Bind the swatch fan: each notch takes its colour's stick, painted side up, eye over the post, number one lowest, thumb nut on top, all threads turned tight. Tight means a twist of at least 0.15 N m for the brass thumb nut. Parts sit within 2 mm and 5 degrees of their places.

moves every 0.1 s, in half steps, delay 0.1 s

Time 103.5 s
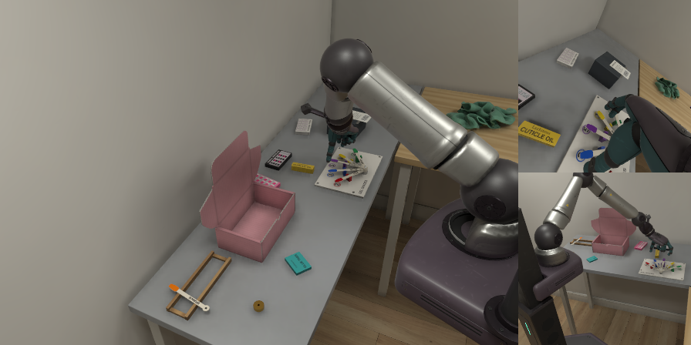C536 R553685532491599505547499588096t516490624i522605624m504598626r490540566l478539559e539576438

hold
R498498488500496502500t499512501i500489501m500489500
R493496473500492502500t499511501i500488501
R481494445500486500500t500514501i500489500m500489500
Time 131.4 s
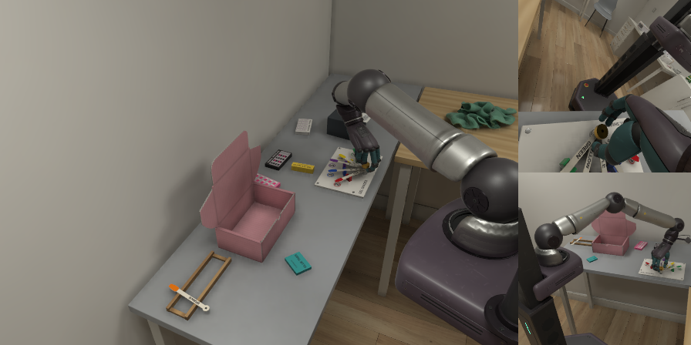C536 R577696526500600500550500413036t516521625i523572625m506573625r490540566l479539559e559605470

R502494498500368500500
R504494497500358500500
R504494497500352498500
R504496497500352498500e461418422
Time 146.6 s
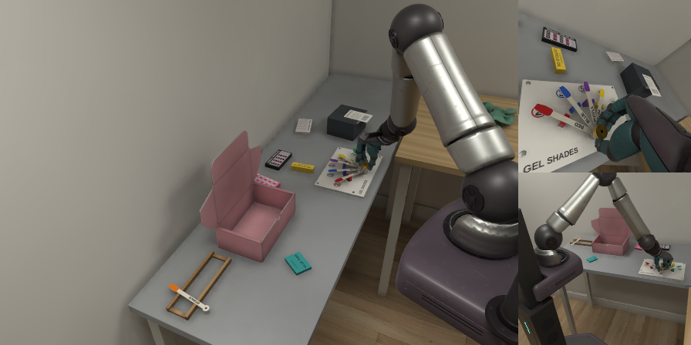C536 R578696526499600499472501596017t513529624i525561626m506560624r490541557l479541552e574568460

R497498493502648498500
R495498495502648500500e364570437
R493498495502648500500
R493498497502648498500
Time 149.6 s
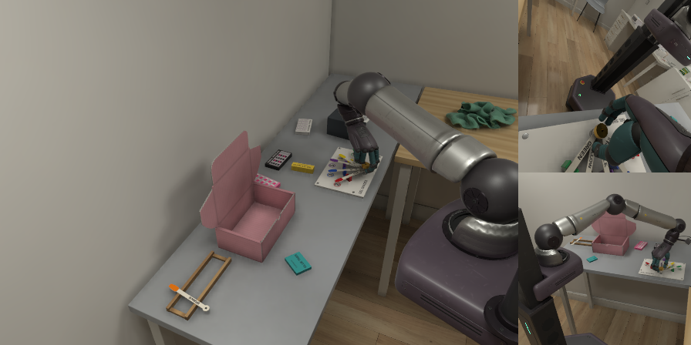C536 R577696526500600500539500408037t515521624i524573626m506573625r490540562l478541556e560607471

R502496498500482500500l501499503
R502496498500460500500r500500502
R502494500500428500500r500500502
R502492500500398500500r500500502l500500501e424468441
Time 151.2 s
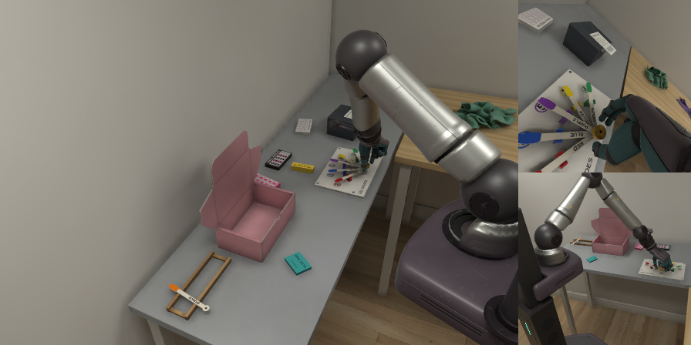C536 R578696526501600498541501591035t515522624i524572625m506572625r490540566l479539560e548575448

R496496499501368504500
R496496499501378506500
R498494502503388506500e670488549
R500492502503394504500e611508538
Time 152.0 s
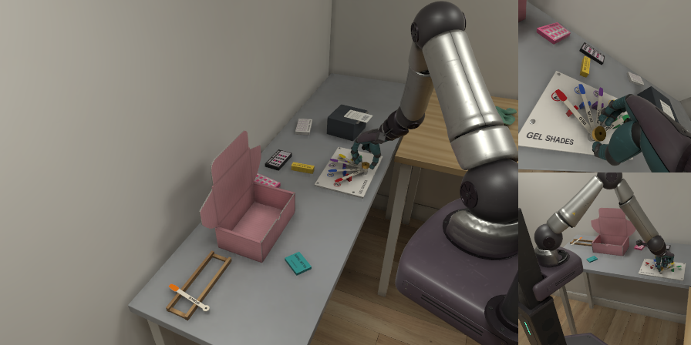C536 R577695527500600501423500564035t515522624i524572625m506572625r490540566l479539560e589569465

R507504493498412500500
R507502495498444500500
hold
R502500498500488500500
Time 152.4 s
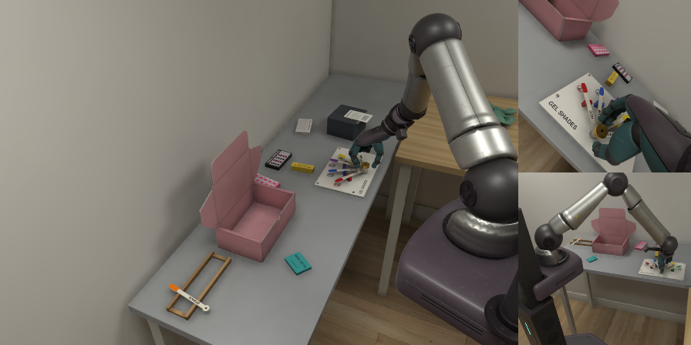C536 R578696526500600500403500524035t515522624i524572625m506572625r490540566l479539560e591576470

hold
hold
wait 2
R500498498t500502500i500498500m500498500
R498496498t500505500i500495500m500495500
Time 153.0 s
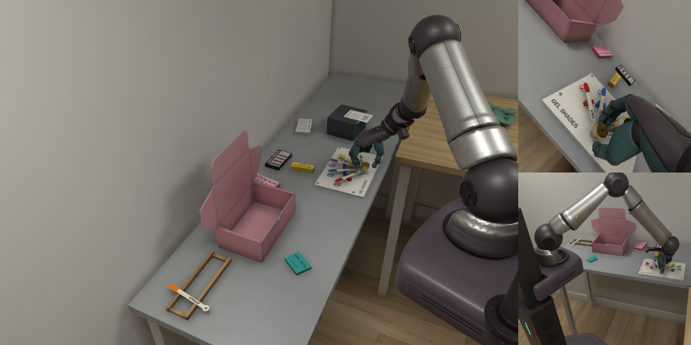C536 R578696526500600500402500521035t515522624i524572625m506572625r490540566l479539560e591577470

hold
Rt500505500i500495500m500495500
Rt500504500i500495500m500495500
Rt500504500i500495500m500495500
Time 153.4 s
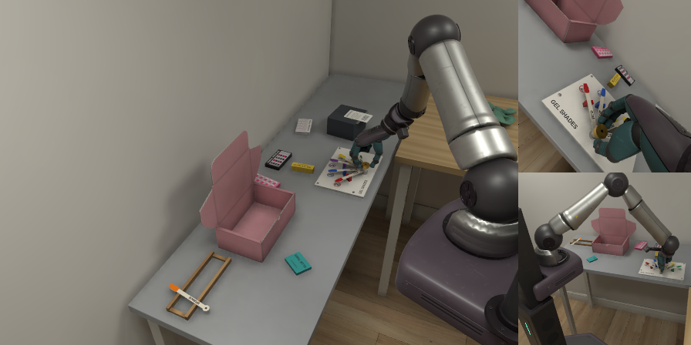C536 R577696526500600500402500521024t515527624i524566625m506566625r490540566l479539560e591577470

Rt500499500i500495500m500495500
R500500498500502500500i499500500m500495500
R502500498500512500500t501508498i499496499m500497499r500500499l500500499
R502500498500528500500t502518495i499493498m500495497r500500497l500500497
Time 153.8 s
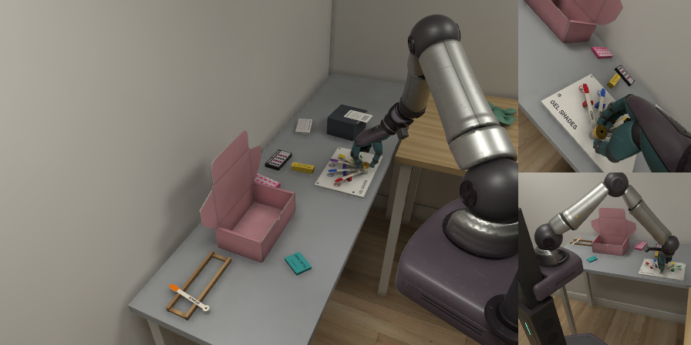C536 R577696526500600500402500521022t515526625i524564626m506561626r490540566l479539560e591577470

R502498498500556500500i499493498l501500497
R500498498502584500500i499493498m499494497r500500497
R500496498502606500500i499492498r500500497l501501498e498450466
R500498498502616500500t503519494i498491497m499493497l501500498
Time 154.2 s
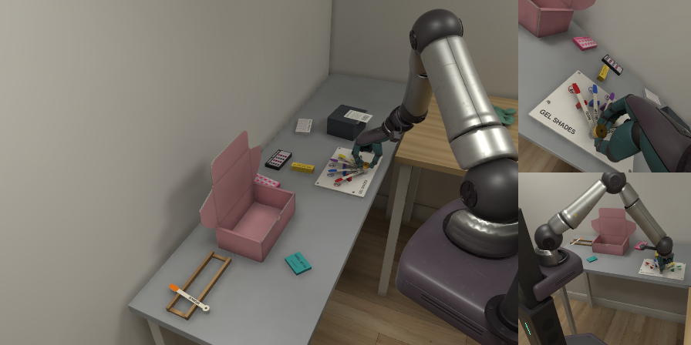C536 R578696526500600500413500550018t514529624i524563625m506561624r490540563l479539557e590573468

R499498494498620498500t503521494i498490497r500500497l500500498e446464462
R501498494498618498500t503523493r500500497l500500498e396480459
R501498494498618498500l500500498
R499498494500616498500r500501497l500501498
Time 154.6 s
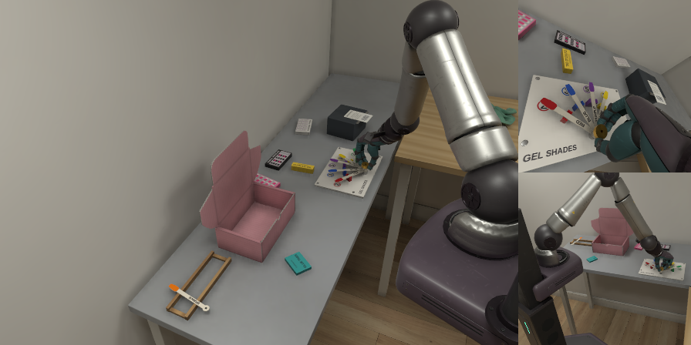C536 R578696526500600499460501592017t513529624i524562625m505560624r491540559l479540554e584567463

R499498496502602500500t505522493i498490497l500501498
R497496496502580500500
R498496498502554500500t505521493i498489496m500493497r499501499l500501499
R498498498
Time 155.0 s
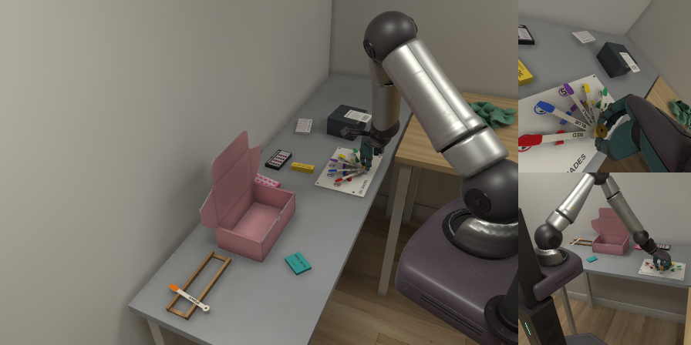C536 R578696526500600499512501599017t514530624i524564626m505561624r491541557l479541552e563569455

hold
Ri498487496r500502499
hold
hold
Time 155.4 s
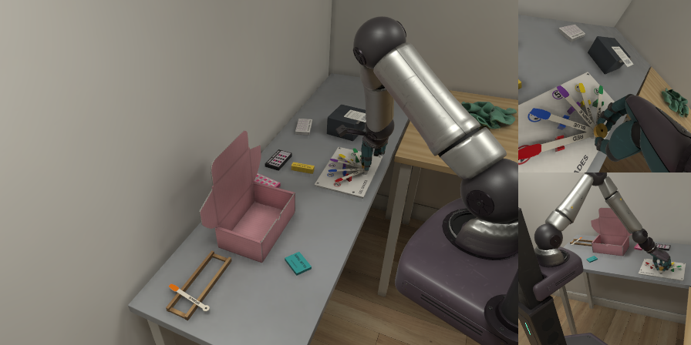C536 R578696525500600499520501598017t514530624i524564626m505561624r490542556l478541551e557571453

Rt503514496i499491497m500495498
Rt501504499i500497499m500498499r500499500
Rt500499500i500501500m500501500
Rt500497500i499503500m500503500
Rt500495500i499505500m500506500r500500501
Rt501492500i500508500m500510500r500499502l500499504
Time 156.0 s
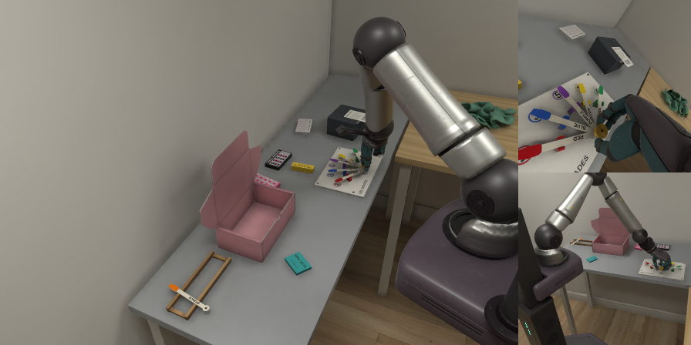C536 R578696525500600499520501598022t514528624i524566626m505564625r490542556l478541551e557571452

Rt501494500i500506500m501509500r500499506l500499503
Ri500503500m501505501r500499504l501498504
Rl501499504
Rr500500502l501499504
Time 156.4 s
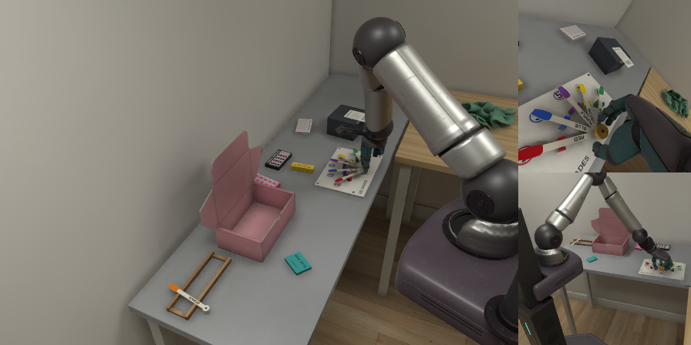C536 R577696526500600499520501598036t514521624i524573626m506573625r490541561l479540555e557571452

Rm500499500l500500504
Rr500500502l500500502
R502498500500498500500r500500502
R500498500502492500500t501501500
R500500500502484500500r500500502
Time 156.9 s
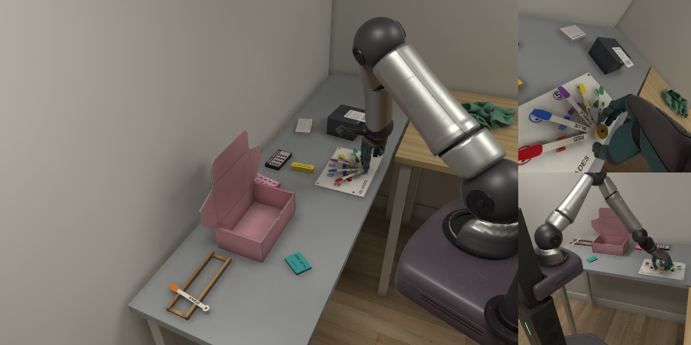C536 R578696526500600499520501598036t514521624i524573626m506572625r490541563l479539559e557571453

hold
hold
Rr500499501
hold
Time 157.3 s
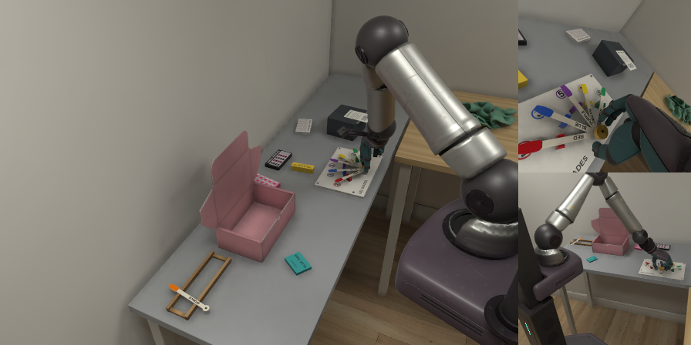C536 R578696526500600500514500599036t515522624i524573626m506572625r490541565l479539559e559571453

hold
R502498498t500504500i500494500m500495500
hold
Rt500504500i500494500m500495500
Rt500504500i500494500m500495500
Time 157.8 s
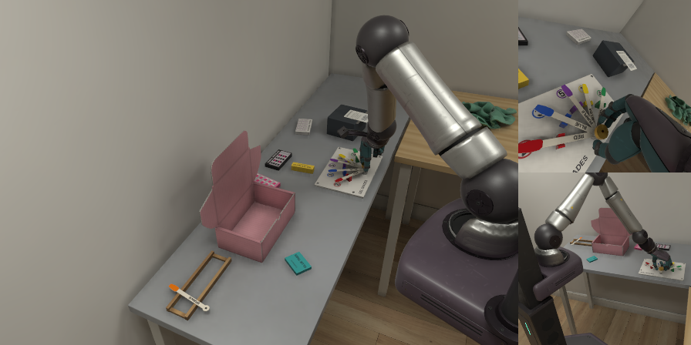C536 R577696526500600500513500599028t515525624i524567626m506568625r490540566l479539559e559571453

Ri500494500m500495500
Rt500504500i500494500m500495500
Rt500499500i500498499m500499499
R502498498500502502500t501513496i499492497m500494497r500501499l500500499
R502500498500516502500t502526491i498486495m499488495r500500497l500500497
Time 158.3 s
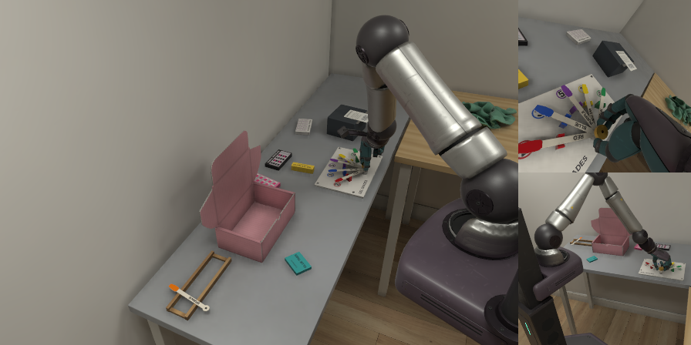C536 R578696526500600500513500599021t515527625i524563626m506564626r490540566l479539559e559571453

R502498498500538500500t504535485i497481493m499483492l501500497
R502498498500576500500r500500497
R502498498500610500500t504534485i496481492m499484492r500500497l501501498e393562449
R502498498500632500500i496482493l500500498
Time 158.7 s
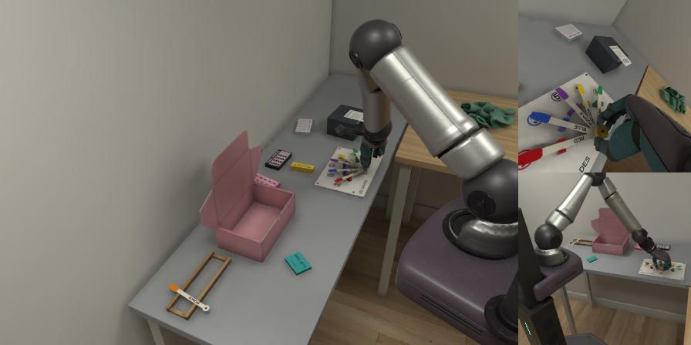C536 R577696526500600500529500596017t516530624i525561625m506562625r491540563l479539556e553573451

R500498498500638498500m500484493r500500497l500500498
R499498496500620498500r500500497l500500498
R499498496500592498500
R499498496500556500500i496482493r499501497l500501498
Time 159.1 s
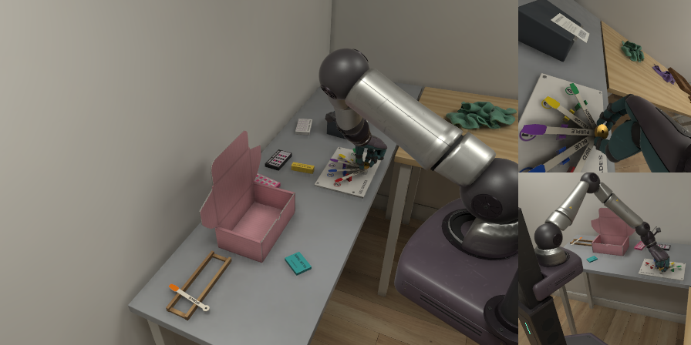C536 R577696526500600500584500554016t516530624i525561625m506561625r491540560l479540554e539585445

hold
hold
Ri496481492r500501499l500501499
hold
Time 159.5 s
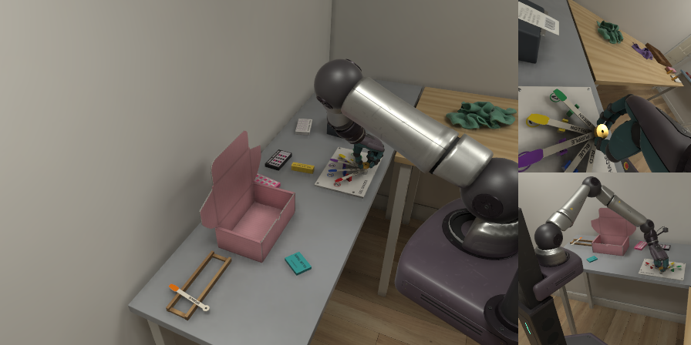C536 R577696526500600500595500532017t515530624i524562626m507562625r490541557l479541552e538589446

hold
R500498498500532500500r500502499
R499498496500562500500
R499498496500588500500
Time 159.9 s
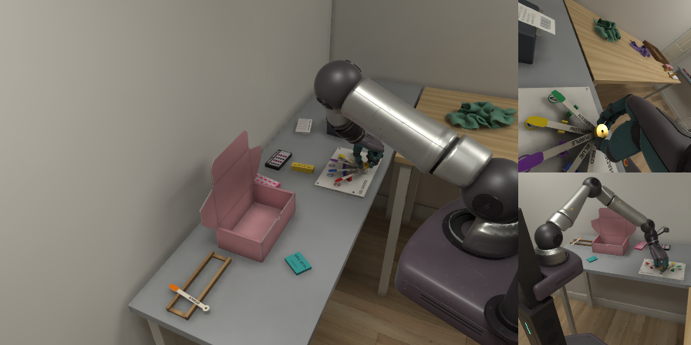C536 R577696526500600500597500525017t515530624i524562626m507562625r490542556l478541551e538589447

R499498496498592500500t504527489i497484494m499487494l500501499
R499498496498570500500
Rt504524491i497485495m499489495
hold
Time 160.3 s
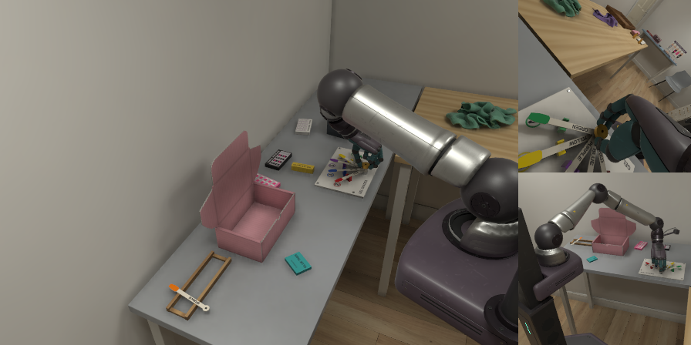C536 R577696526501600500598499481017t515530624i524562626m507562625r490543556l478542550e540597453

Rt505527489i497484494m499487494
Rt505531487i496481493m499485493
Rt505533485i496479492m499483492
R500498498500506500500
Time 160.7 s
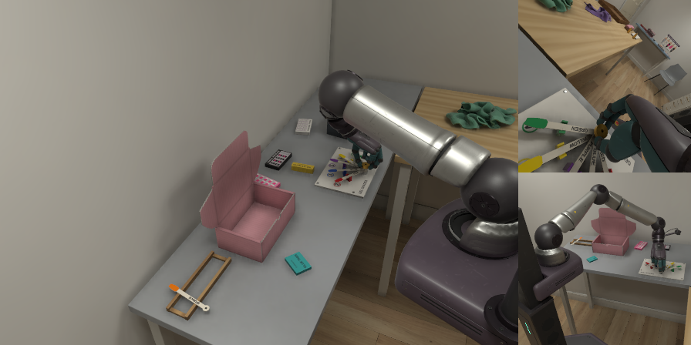C536 R577696525501600500597499476017t515530624i524562626m507562625r490543556l478542550e541598454

R500498498500530500500
R500498498500556500500
R500498498500554502500
hold
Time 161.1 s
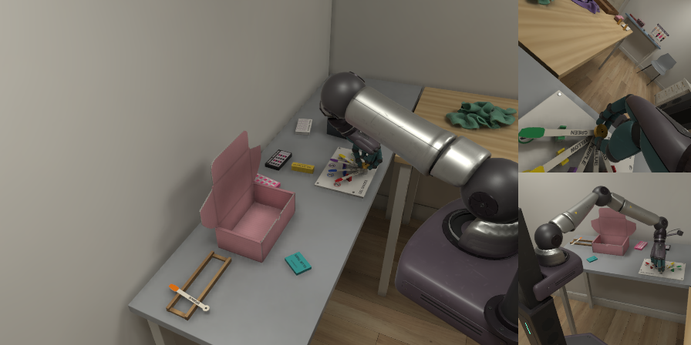C536 R577696525501600500592499460017t515530624i525561626m508562625r490543556l478542550e543600457

Rt506527490i496484494m497486494
Rt507526490i496485494m497487494
Rt507529488i495483493m498486493
Rt507532486i495481492m499485493
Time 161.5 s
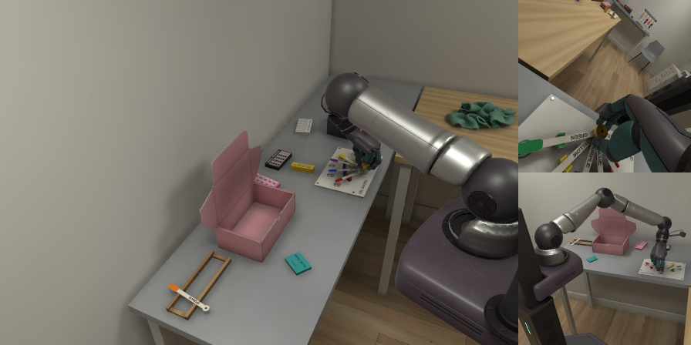C536 R577696525500600500587500450017t516530624i525562626m506562625r490543556l478542550e545602459

R499498496500504500500t506534485i496479491m500485493
R500498498500530500500
R500498498500556500500t504534485
R500498498500554500500
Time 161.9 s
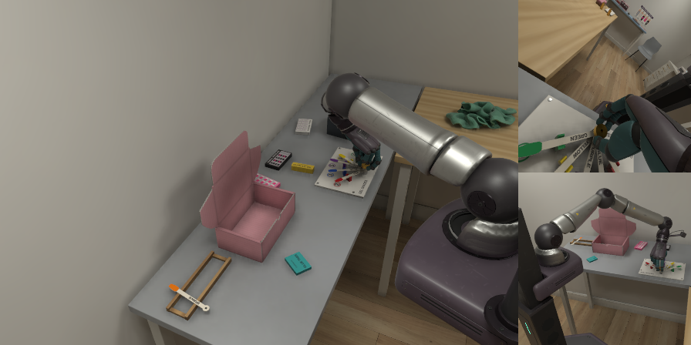C536 R577696525501600500580499440016t517530624i526562626m507561625r490543556l478542550e547604462

hold
hold
hold
R500498498500502502500
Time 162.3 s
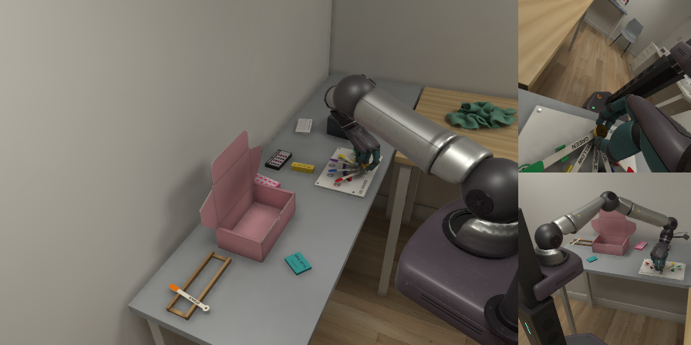C536 R577696525501600500570499429016t515530624i526561626m507561625r490543556l478542550e550605464

hold
R500498498500506502500
R500498498500530500500
R500498498500556500500
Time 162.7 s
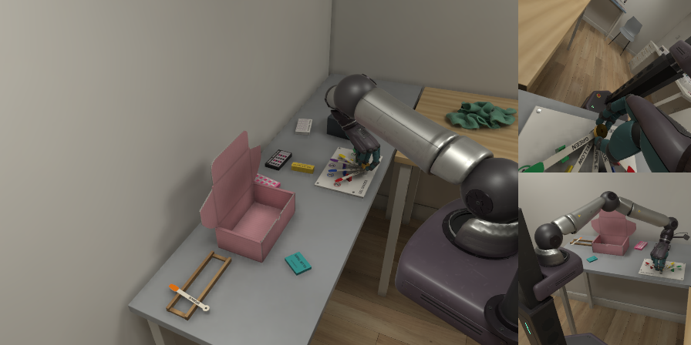C536 R577696525500600500569499427016t515530624i526561626m507561625r490543556l478542550e551605465

R502498500500554500500t508534485i494479491
hold
R502498498
hold
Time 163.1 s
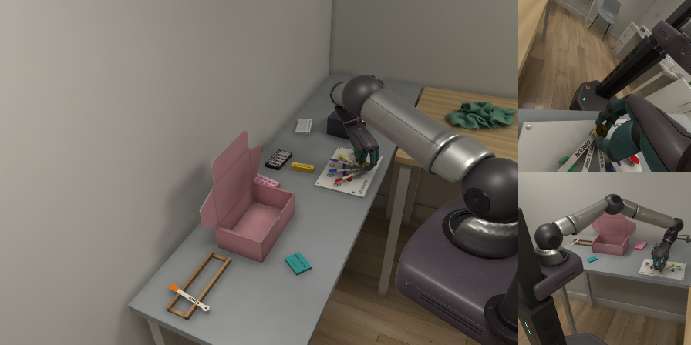C536 R577696526501600499549499413015t513531624i527561625m506561625r490543556l478542550e556608469

hold
Rt511534485i493479491
Rt508526490i494483493m499489495
R502498498500502500500t503509497i498494498m500496498
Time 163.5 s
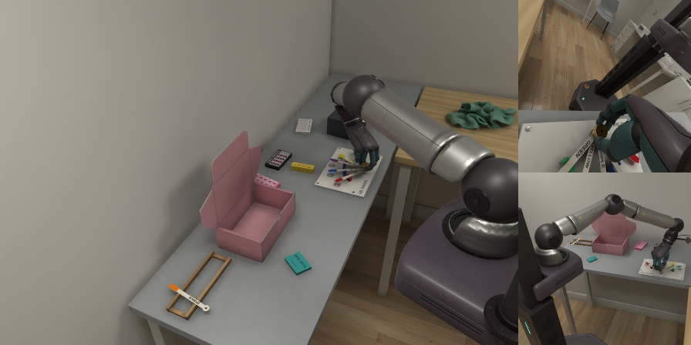C536 R577696525500600499548499412016t515530624i525562626m506561625r490543556l478542550e557608469

Rt498500500i502500500m500502500
Rt499497500i502502500m501504500
Rt499496500i502504500m500505500
Rt501491500i500511499m500511500r500498504l500498503
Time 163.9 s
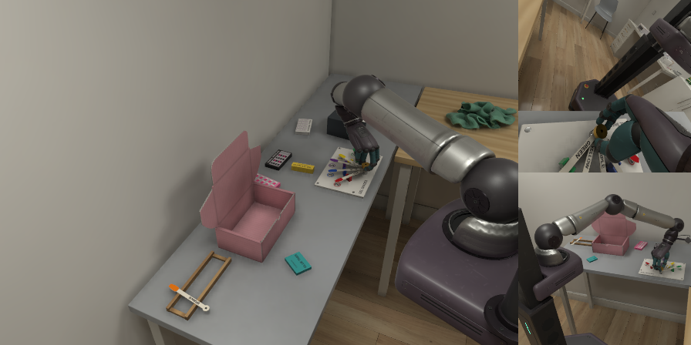C536 R577696525500600499547499412021t514527624i527564626m506564625r490543556l478542550e557608469

Ri498509499m500509500r500499504l501497504
Rt501496500m500505500r500498507l500498504
Rt501500500i498501500r500500504l501498504
Rr500500504l501499505
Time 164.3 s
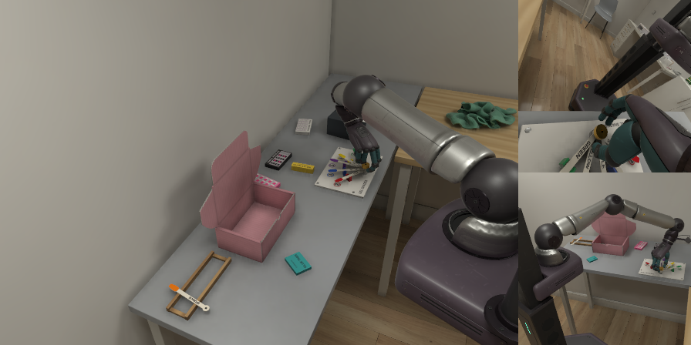C536 R577696525500600499547499412038t515520624i525573625m506573625r490541561l478540554e557608469

R500498498500498500500r500500502
R500498498500492500500i499499500r500500502
R500498498500482500500
R502498498500464502500r500499501
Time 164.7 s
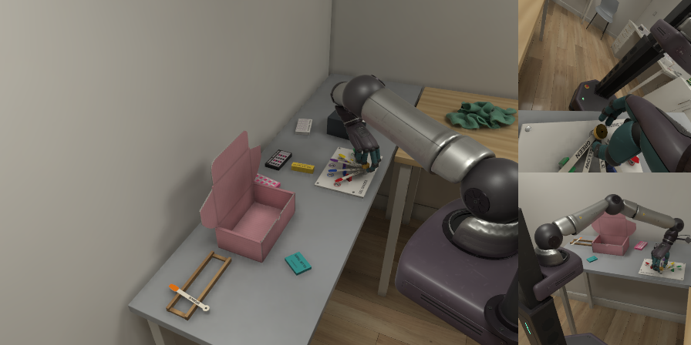C536 R577696525500600499550499414036t515521624i524572625m506572625r490541565l479539559e556608469

R502498498502444502500r500499501
R504498497502422502500l500500501
R502496498502406500500r500500501
R502496498500406500500
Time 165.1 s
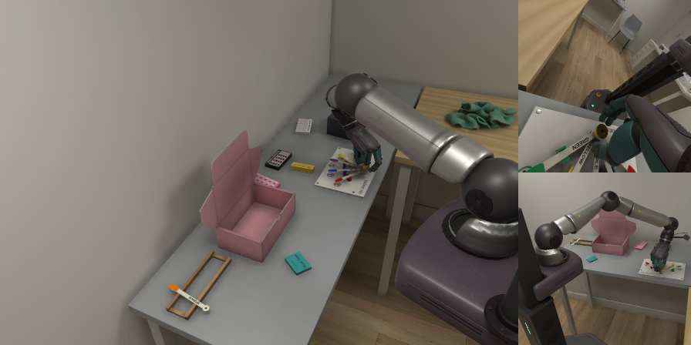C536 R577696525499600500573501432036t515521624i524572625m506572625r490540565l479539559e551605465

R502496498500414500500
R502498498500434500500
R502500498500456500500
R502502498500476498500
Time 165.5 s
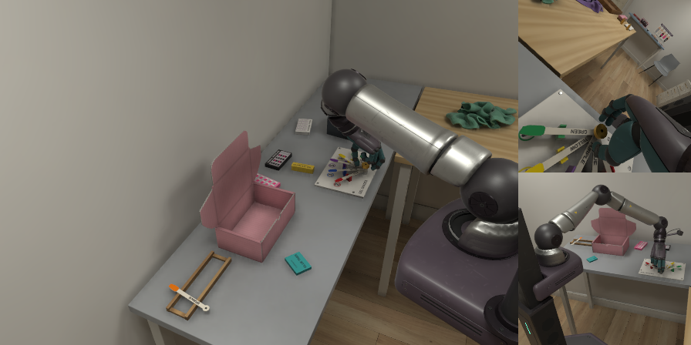C536 R577696525499600500595501470036t515521624i524572625m506572625r490541566l479539560e543598457

hold
hold
hold
hold
R502498500502500500500t500504500i500496500m500496500
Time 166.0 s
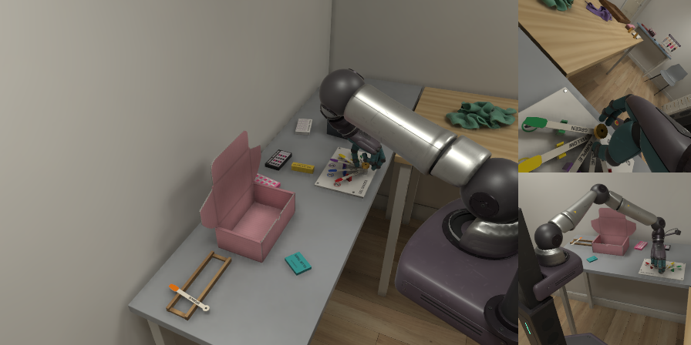C536 R577696525500600499597500477036t515521624i524572625m506572625r490541566l479539560e542598455

hold
Ri500496500m500496500
Rt500503500i500496500m500496500
Rt500503500i500496500m500496500
